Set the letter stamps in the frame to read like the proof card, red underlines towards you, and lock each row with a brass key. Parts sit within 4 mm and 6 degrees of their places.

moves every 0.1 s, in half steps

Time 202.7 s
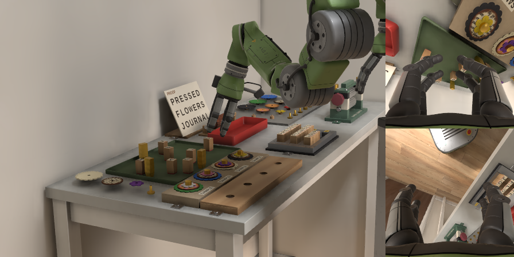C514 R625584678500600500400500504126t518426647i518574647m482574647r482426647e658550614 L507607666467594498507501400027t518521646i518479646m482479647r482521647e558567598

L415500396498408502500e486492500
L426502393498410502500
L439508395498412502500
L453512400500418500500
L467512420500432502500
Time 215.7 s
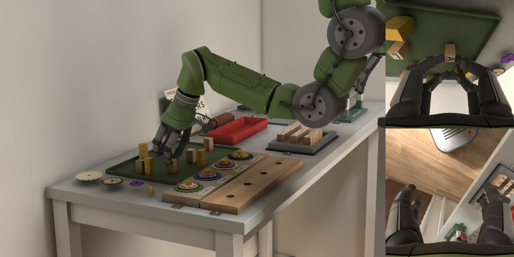C514 R625584678500600500400500504126t518426647i518574647m482574647r482426647e658550614 L477616637464592518456500410016t518516646i518484646m482494645r482506645e564575588

L500484500498502496500
L500468502497500492500
L499450506493500487500
L502442516492506483500e448480530
L509444531490514483500e446476534
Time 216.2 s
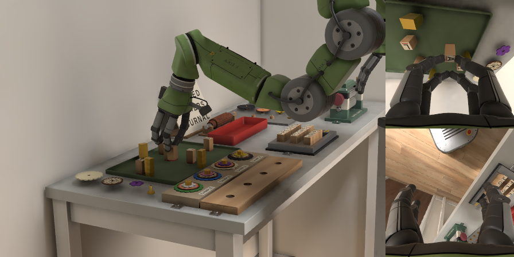C514 R625584678500600500400500504126t518426647i518574647m482574647r482426647e658550614 L477606639473595515454500411016t518515646i518484646m482494645r482506645e557572592

L522460557490524485500e454478537
L537480583491532487500
L555492603495538491500
L572496615498544496500
L589498617500546498500
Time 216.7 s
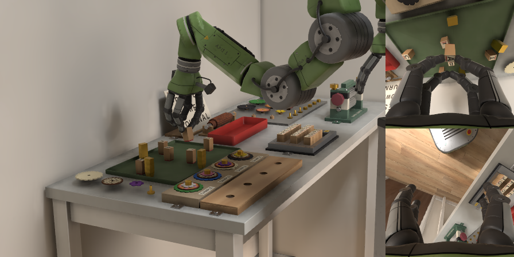C514 R625584678500600500400500504126t518426647i518574647m482574647r482426647e659550614 L489601661485598514430499429016t518515646i518484646m482494645r482506645e549567602

L602498614502546498500
L615498608502546500500
L624500600502546500500
L631498591502546498500
L636500582502548498500
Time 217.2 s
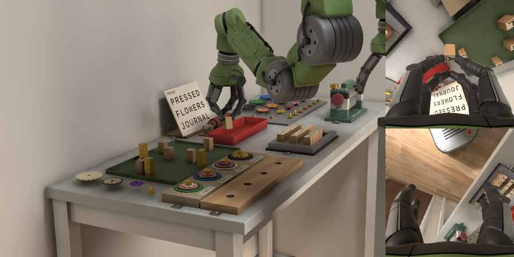C514 R625584678500600500400500504126t518426647i518574647m482574647r482426647e659550614 L519601689492598518407499463016t518515646i518484646m482494645r482506645e553566611

L639498570502548498500e525502529
L640500558502546498500e527502527
L638500546502546498500e527498525
Re500498500 L633498537502546498500e527498525
L628500527504548496500
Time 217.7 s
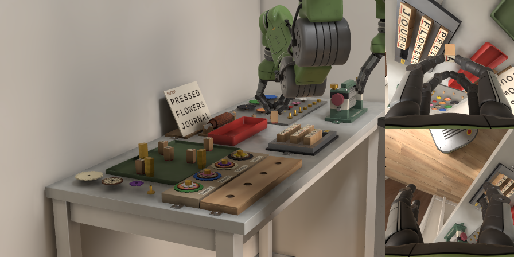C514 R626584678500600500400500504126t518426647i518574647m482574647r482426647e659550614 L552601703499598520400499500015t518515646i518484646m482494645r482506645e560565618

L623502520508548497500
L611508513515544496500
L600514507517542492500
L576516501519534490500
L553514498519526490500
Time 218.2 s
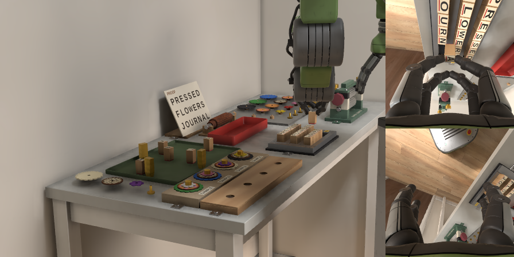C514 R626584678500600500400500504126t518426647i518574647m482574647r482426647e659550614 L582603707512595527408500540015t518515646i518484646m482494645r482506645e565568617

L530512497515516492500
L512506497511508495500
hold
L500500498502500498500
L500498498
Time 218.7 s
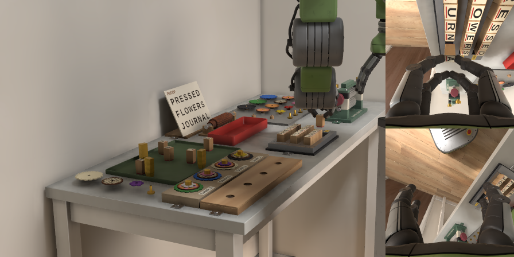C514 R626584678500600500400500504126t518426647i518574647m482574647r482426647e659550614 L588605707519592535413500549015t518515646i518484646m482494645r482506645e565571613

hold
hold
hold
L502502500
L504504504
L504508502
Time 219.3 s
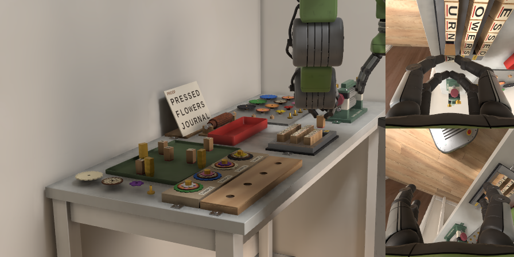C514 R626584678500600500400500504126t518426647i518574647m482574647r482426647e659550614 L588606708520592535413500549015t518515646i518484646m482494645r482506645e565571613

L502512500
L500520498
L500526498
L500528498
L498526498
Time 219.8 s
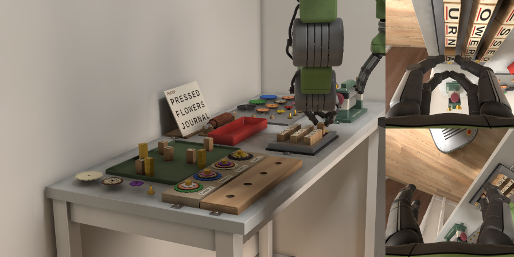C514 R626584678500600500400500504126t518426647i518574647m482574647r482426647e659550614 L589612708520592535413500549015t518515646i518484646m482494645r482506645e565572612

L498520496
L499514494
L499508494
L499504494
hold
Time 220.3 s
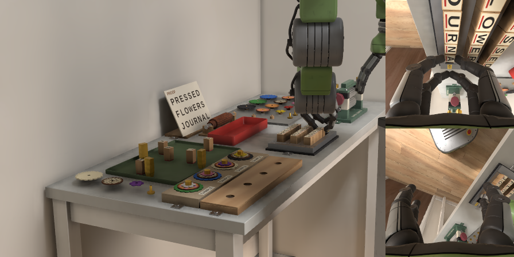C514 R626584678500600500400500504126t518426647i518574647m482574647r482426647e659550614 L588615707520592535413500549015t518515646i518484646m482494645r482506645e565573611

hold
hold
L500500498t500496499i500506498m500505498r500495498
L500502498t500501500i500501500m500501500r500499500
Li500499500m500499500r500501500
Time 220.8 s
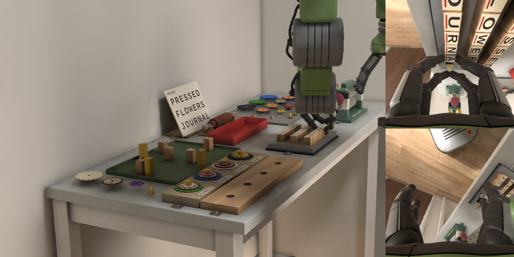C514 R626584678500600500400500504126t518426647i518574647m482574647r482426647e659550614 L588615707520592535413500549018t518517646i518484646m482493646r482507646e565574610

L498498498t500501500i500498500m500498500r500502500
L498492498t500502500i500498500
L500486500t500503500i500497500m500497500r500503500
L500484498t500505500i500495500m500490500r500510500
L498480496t500503500i500497500m500488501r500511501
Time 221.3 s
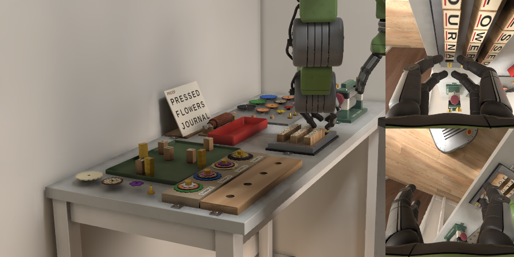C514 R626584678500600500400500504126t518426647i518574647m482574647r482426647e659550614 L588614707520592535413500549025t518520646i518480646m482489646r482511646e565573611

L487470492t500501500i500499500r500509501
L472462485t500499500r500505501
L447470472r500503500
L424482461498498500500
L403492451498496502500m500499500
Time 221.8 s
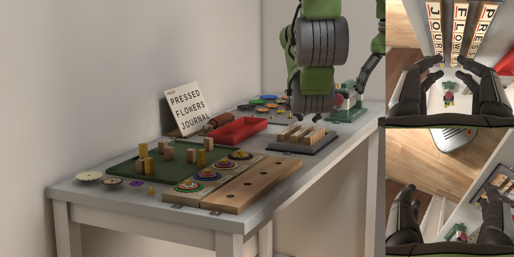C514 R626584678500600500400500504126t518426647i518574647m482574647r482426647e659550614 L575606701519592535412501548027t518521646i518479646m482480647r482521646e562572607

L390498443498496502500
L382500438498498502500
L380500438496498502500
L380500438496496504500
L380502438
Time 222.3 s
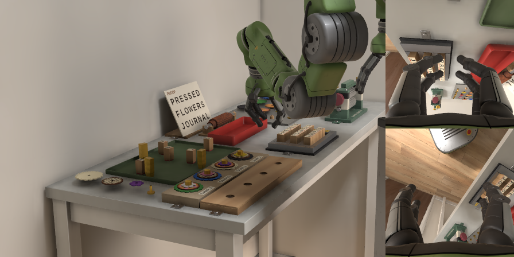C514 R625584678500600500400500504126t518426647i518574647m482574647r482426647e659550614 L544606685517593533411500545027t518521646i518479646m482479647r482521646e559573597

L380500440498496502500e489502495
L378500438496496502500e483502504
L378502440496496504500e477498509
L380504440498496504500e471496511
L386506441498496504500e466496512
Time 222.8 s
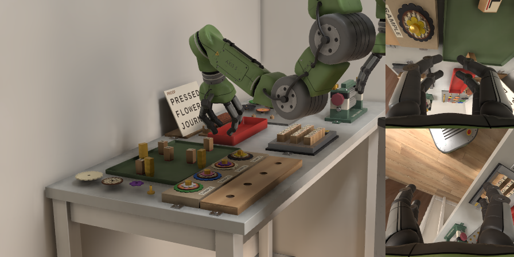C514 R625584678500600500400500504126t518426647i518574647m482574647r482426647e659550614 L512607670516593532410501543027t518521646i518479646m482479647r482521646e554572597

L392510443e460496514
L413512454496498502500e462496512
L433512466e469498509
L460508479498498502500e481500506
L481504490
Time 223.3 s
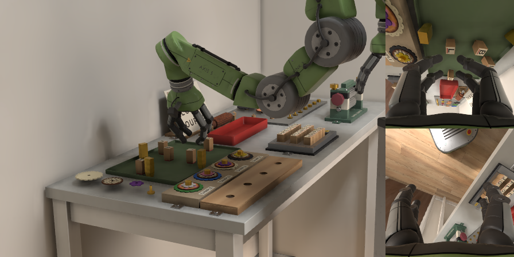C514 R625584678500600500400500504126t518426647i518574647m482574647r482426647e659550614 L494610661515594531409501541027t518521646i518479646m482479647r482521646e546572600

hold
hold
hold
hold
hold
L504510498
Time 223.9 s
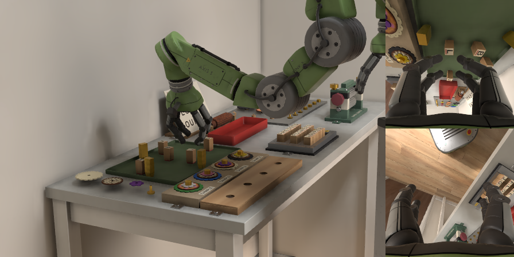C514 R625584678500600500400500504126t518426647i518574647m482574647r482426647e658550614 L493610661515594531409501541027t518521646i518479646m482479647r482521646e546572600

L506520499
L504524498
L502522498t500498500i500502500m500503500r500498500
L502516498t500495500i500504500m500505500r500496500
L502506498i500504500m500505500r500496500
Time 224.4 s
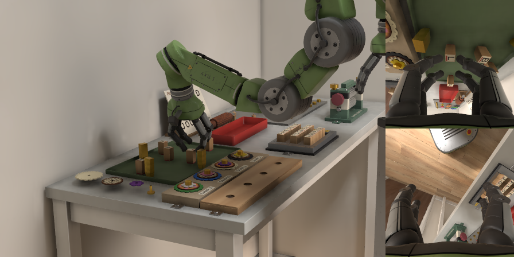C514 R625584678500600500400500504126t518426647i518574647m482574647r482426647e658550614 L494615661515594531409501541025t518520646i518479646m482480647r482520646e547574599

Lt500495500i500504500m500505500r500496500
Lt500495500i500505500m500505500r500496500
Lt500501500i500499500m500505500r500496500
Lt500501500m500505500r500496500
Li500500499m500505500r500496500
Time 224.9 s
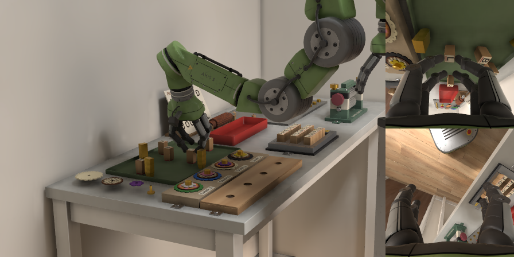C514 R625584678500600500400500504126t518426647i518574647m482574647r482426647e658550614 L494616661515594531409501541019t518516647i518482647m482488647r482514646e547574599

Lm500505500r500495500
Lm500505500r500495500
Lm500504500r500495500
Lm500503500r500495500
Lt500497499i500503500m500504499r500497499
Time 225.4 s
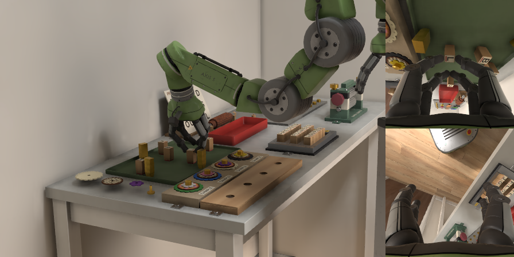C514 R625584678500600500400500504126t518426647i518574647m482574647r482426647e658550614 L494616661515594531409501541020t518517647i518482646m482494647r482508647e547574599

Lt500493498i500508498m500509496r500492496
L500494500t500490496i500513496m500514493r500488494
L502486500t500490496i500514495m500514493r500487494
L502466498m500514493r500487494
L506448499
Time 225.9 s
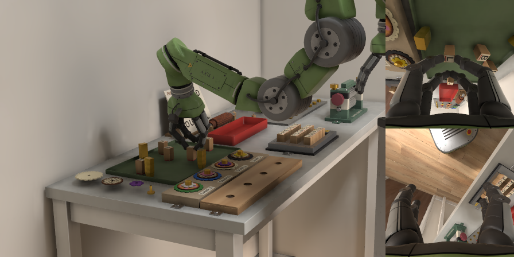C514 R625584678500600500400500504126t518426647i518574647m482574647r482426647e658550614 L494613661515594531409501541016t518514646i518483646m482495647r482507646e547573599

L517438508
L534442518
L561460531500502500500
L586478544
L605490554500502500500
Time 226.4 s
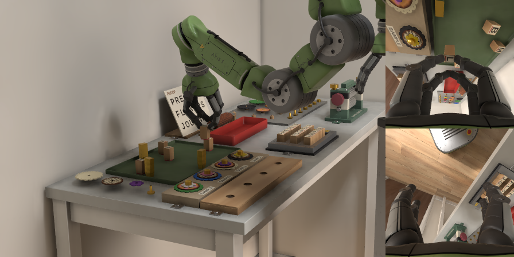C514 R625584678500600500400500504126t518426647i518574647m482574647r482426647e658550614 L506601667514594530409500542016t518514646i518483646m482495647r482507646e550569599

L616496561500504500500
L622498564
L620500564502504498500e519510506
L620500564
L622500564500504498500
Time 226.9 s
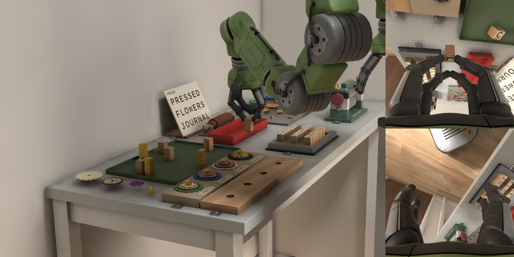C514 R626584678500600500400500504126t518426647i518574647m482574647r482426647e658550614 L534601682514594530410500544016t518514646i518483646m482495647r482507646e557571600

L622498564500504498500
L622498564502504498500
L622500564502504498500
L622504564
L616508563500502498500
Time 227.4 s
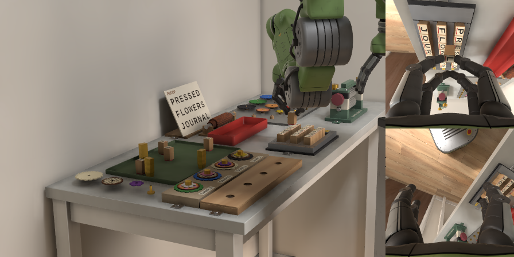C514 R626584678500600500400500504126t518426647i518574647m482574647r482426647e658550614 L569601701515594529412500547016t518514646i518483646m482495647r482507646e561569610

L608514558500504498500
L589516548
L566518536
L540512521
L519504508
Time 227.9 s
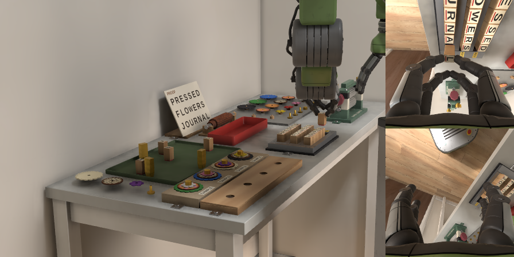C514 R626584678500600500400500504126t518426647i518574647m482574647r482426647e659550614 L590605712516594529412500548016t518514646i518483646m482495647r482507646e567567621

L506500503
L500500500
hold
hold
hold
L498506500502502500500
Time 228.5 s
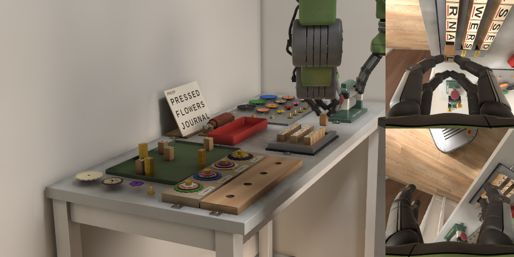C514 R626584678500600500400500504126t518426647i518574647m482574647r482426647e659550614 L591606712517594529413500548016t518514646i518483646m482495647r482507646e568567621

L498516500
L498524500
L498528500
L498526498t500492497i500514494
L498524496
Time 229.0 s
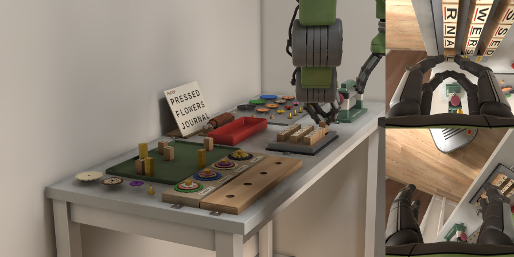C514 R626584678500600500400500504126t518426647i518574647m482574647r482426647e659550614 L591612713517594529413500549015t518514646i518483646m482495647r482507646e567569620

L498518496
L497514494
L497508492
L497504494
hold
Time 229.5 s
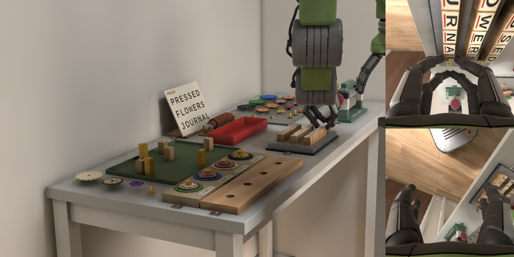C514 R626584678500600500400500504126t518426647i518574647m482574647r482426647e659550614 L590615712517594530413500549015t518515646i518484646m482495647r482507646e567570618

L498500498
hold
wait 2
L500500498t500495499i500507498m500507497r500493497
L500502498t500500499i500501500m500501500r500499500
Lt500501500i500499500m500499500r500501500
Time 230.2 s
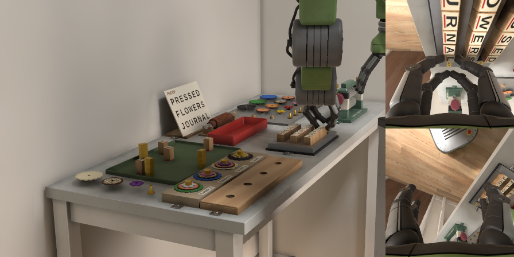C514 R626584678500600500400500504126t518426647i518574647m482574647r482426647e659550614 L590616712517594530413500549017t518516647i518483646m482494647r482508647e567570618

L498500498t500502500i500499500m500499500r500502500
L498494498t500502500i500498500m500498500r500502500
L498486498t500503500i500497500m500497500r500503500
L500482498t500506500i500493500m500489500r500511500
L498480498t500504500i500495500m500487499r500511500
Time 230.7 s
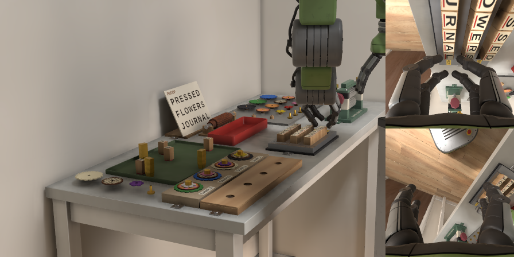C514 R626584678500600500400500504126t518426647i518574647m482574647r482426647e659550614 L590613711517594530413500549028t518521647i518477646m482488647r482515647e567570618

L487470492500496500500t500501500i500498500
L469462488500492500500i500501500m500494500
L442470479500486500500i500503500
L415482470500480500500
L392492462498472500500
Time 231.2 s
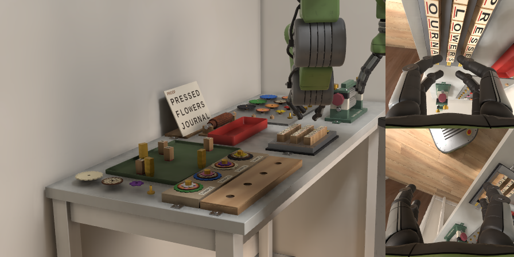C514 R626584678500600500400500504126t518426647i518574647m482574647r482426647e659550614 L575607707513594532407500538027t518521647i518479646m482480647r482521647e564569614

L378498458500468500500e476514461
L372500455500468500500e478514459
Re500498500 L370500455500468502500e482510466
L370500455498466502500
L368500453498466502500
